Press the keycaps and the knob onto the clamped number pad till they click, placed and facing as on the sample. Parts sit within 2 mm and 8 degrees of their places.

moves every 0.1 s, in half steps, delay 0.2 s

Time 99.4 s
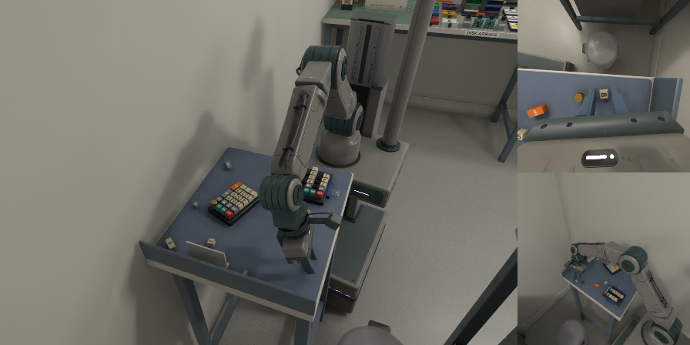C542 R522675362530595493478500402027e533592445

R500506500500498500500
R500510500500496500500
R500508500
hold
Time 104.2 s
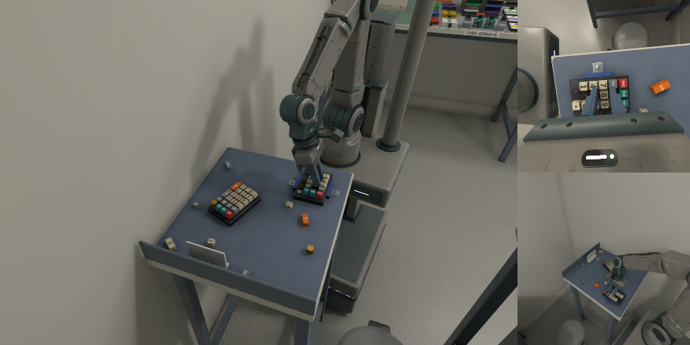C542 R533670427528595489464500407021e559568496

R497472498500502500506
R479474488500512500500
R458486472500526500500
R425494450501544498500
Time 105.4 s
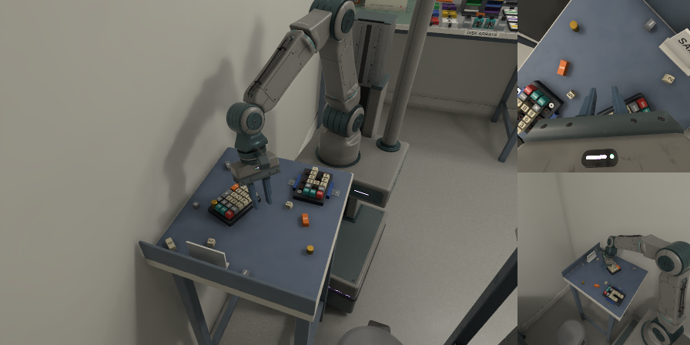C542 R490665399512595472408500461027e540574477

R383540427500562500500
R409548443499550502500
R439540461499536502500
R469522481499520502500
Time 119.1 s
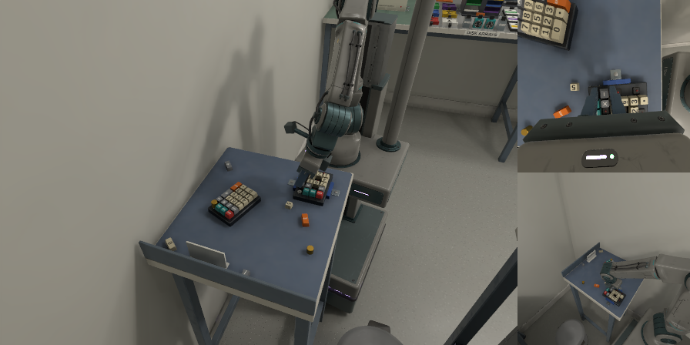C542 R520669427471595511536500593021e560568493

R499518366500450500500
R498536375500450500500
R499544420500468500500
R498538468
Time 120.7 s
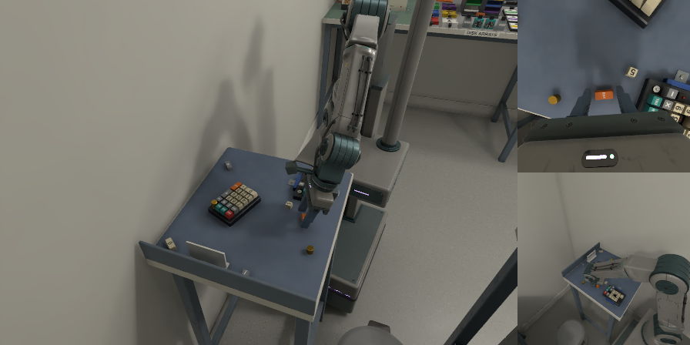C542 R520677399469595500498500600046e561573470

R500500500500500500490
R500500500500500500490
R500500500500500500490
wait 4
R500466500
R499438502500496500500
R501440510500478500500
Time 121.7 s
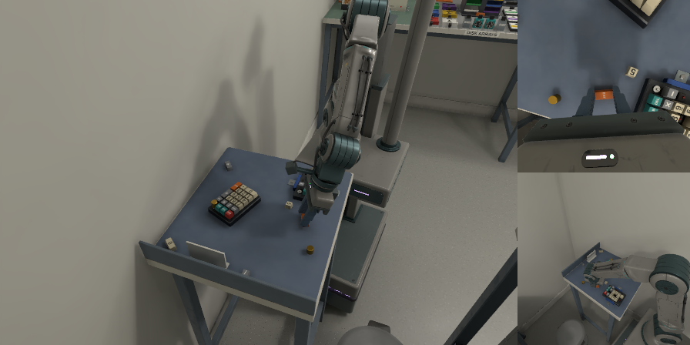C542 R520676399469595500498500600033e561573470

R503466518500456500500
R506486532500426500500
R508496545501406498500
R511500551501398498500
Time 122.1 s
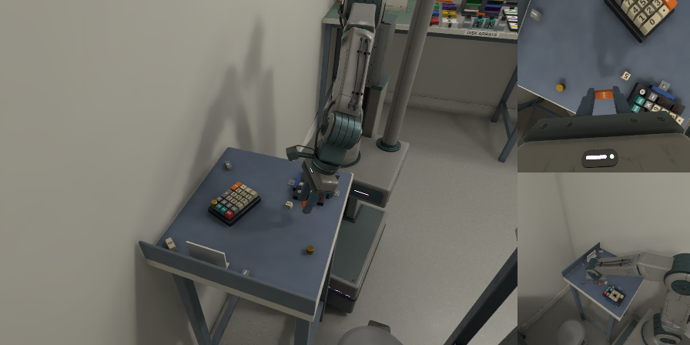C542 R520666402470595493475500597033e560570480

R512500549500400500500
R512500549500402500500
R511500551501404498500e486502569
R513500552501404498500
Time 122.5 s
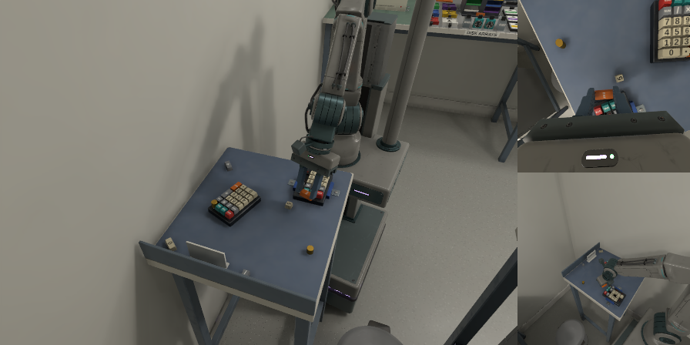C542 R523666412482595474418500557033e560568498

R515500553500402500500
R515500556500400500500
R515500560500394500500
R516502563500392500500e464508532
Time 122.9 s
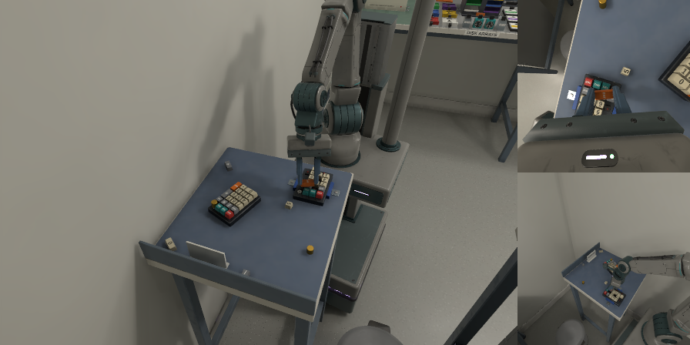C542 R525666423503595469400500491033e556569512

R515504565500390500500e461508526
R511506560502398501500e466508514
R507506546502420501500
R506506529500446500500
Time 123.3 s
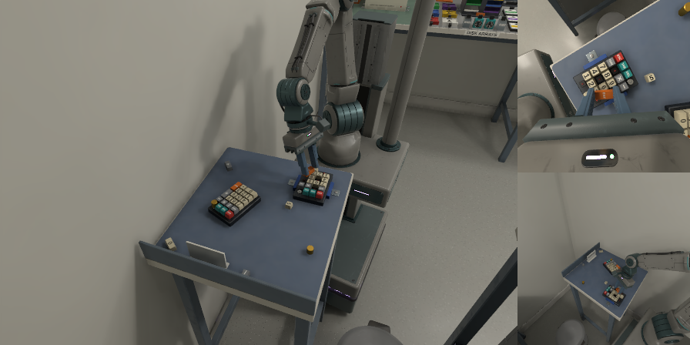C542 R528666437524595480436500424033e549571519

R502504513500474500500
R500502504500492500500
hold
hold
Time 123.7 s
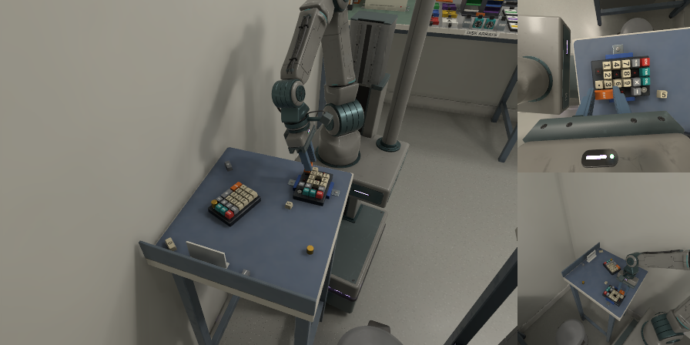C542 R529667442529595489464500407033e546571520

R498510499
R498518499
R498520499
R500518500
R500520500
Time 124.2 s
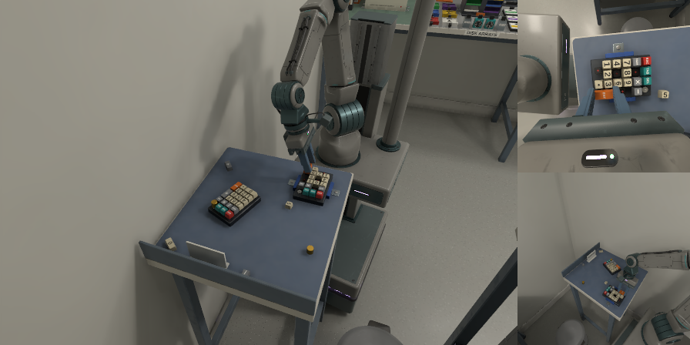C542 R529669442529595489464500407033e546571518

R500522500
R500524500
R500520500
R500508500
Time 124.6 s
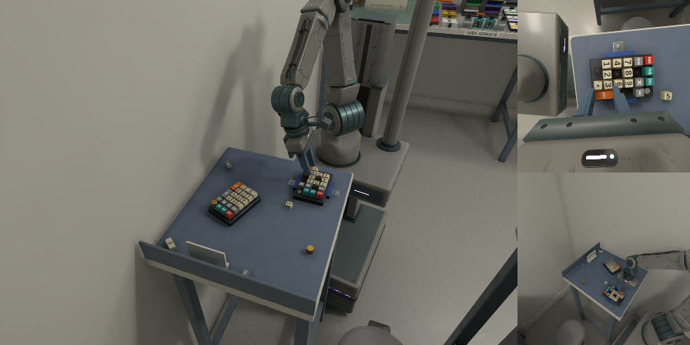C542 R529671442529595488464500407033e546570516

R500496500
R500494500
hold
hold
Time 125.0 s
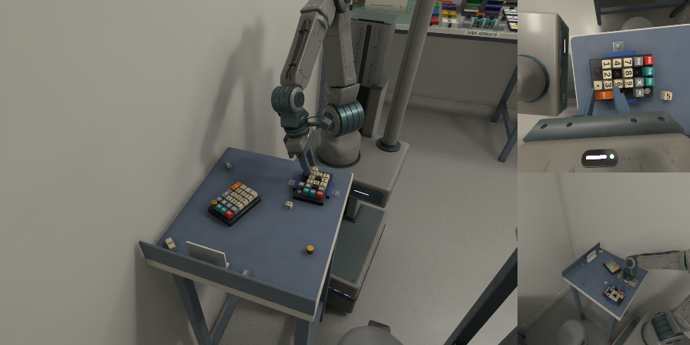C542 R529671442529595489464500407033e546571517

R500494500500500500510
R500494500500500500507
hold
hold
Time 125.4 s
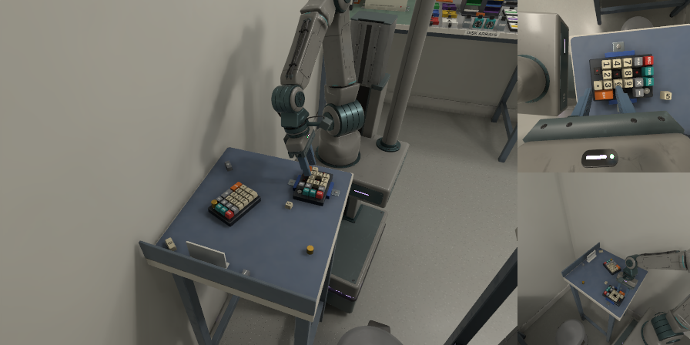C542 R529671442529595489464500407043e546571517

hold
hold
R500484500
R497472498500502500487
R488474481500512500500
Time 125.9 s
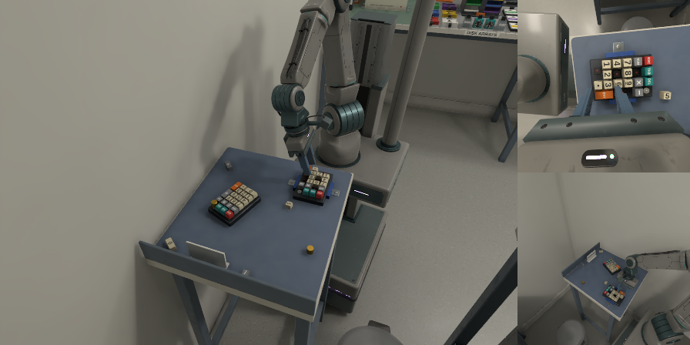C542 R529670442529595489464500407040e546571517

R479486457500526500500
R461494421500542500500
R448498396500554500500
R440500382500558500500
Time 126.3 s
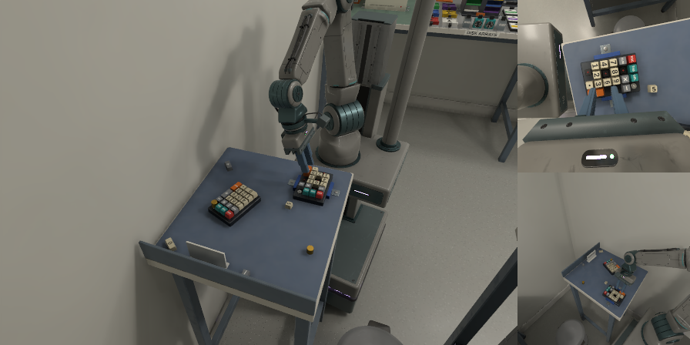C542 R526666436527595485452500412027e547570515

R439502384500558500500
R435502384500560500500
R434502381500562500500
R434500381500562500500e517554370
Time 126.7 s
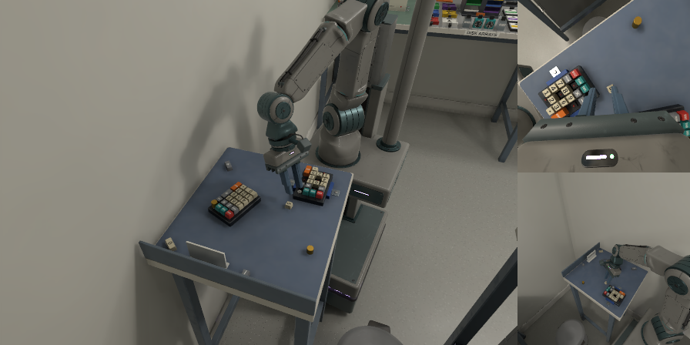C542 R513665412519595476421500439027e561570482

R434500381499562502500e510560380
R433502383499562502500e500566388
R432506384498562499500e490572396
R432522384498562499500e482584398
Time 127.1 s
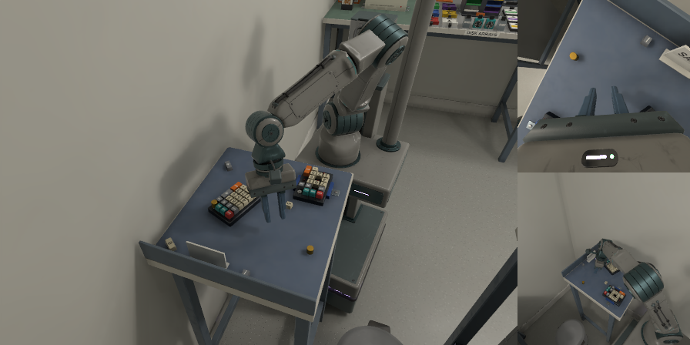C542 R500665387506595471402500479027e566581453

R434540388500562500500e476592404
R449548411499552502500e477580426
R464542439497538501500e483560450
R481524470497522501500
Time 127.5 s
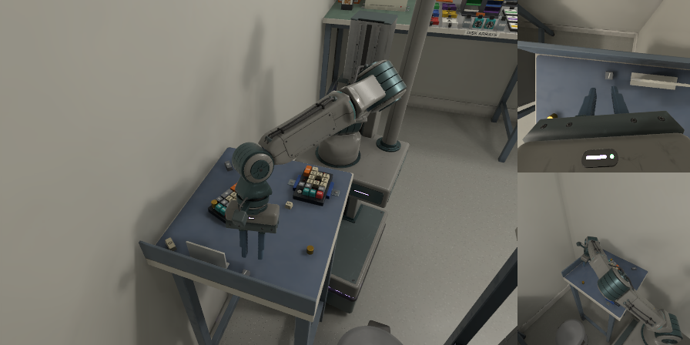C542 R486671363493595471403500523027e562599431

hold
hold
hold
R498504499500498500500
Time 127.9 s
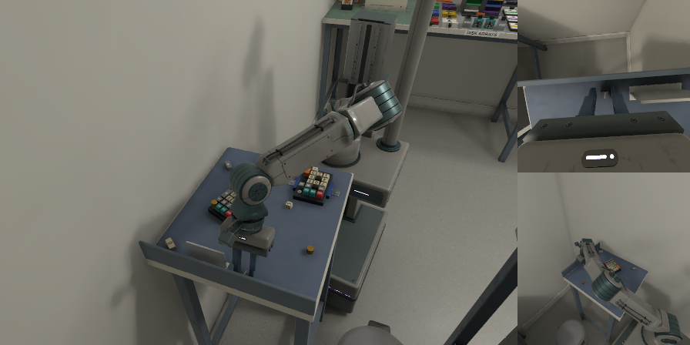C542 R483675357489595471407500536027e560607424

R496508500500496500500
hold
hold
hold
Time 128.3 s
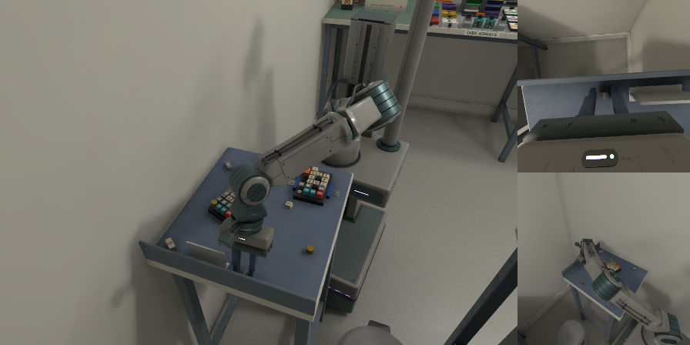C542 R482676357489595471406500534027e560607424

R500498500500500500473
hold
hold
hold
hold
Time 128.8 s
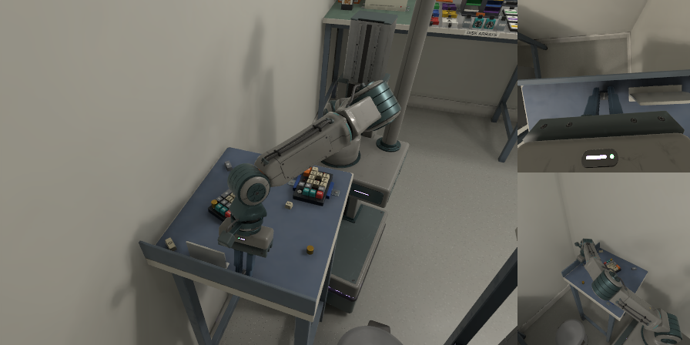C542 R482676357489595471406500534014e559607424

hold
R500468500
R502438504
R512440519
R528466538
R550486565e560454543
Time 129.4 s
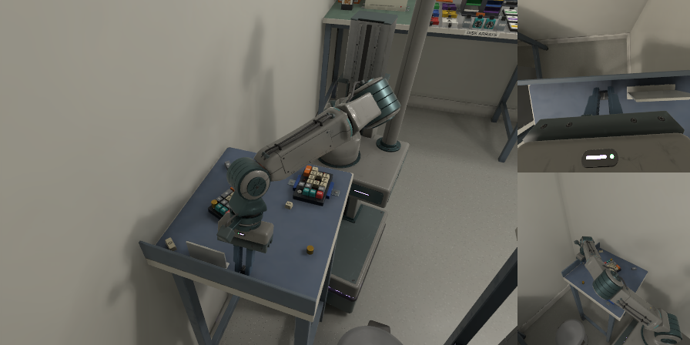C542 R482670358489595471406500534014e559605426

R567494590e578442561
R578500603500502500500e579436578
R579500606e572436590
R579502609503502499500e565442598
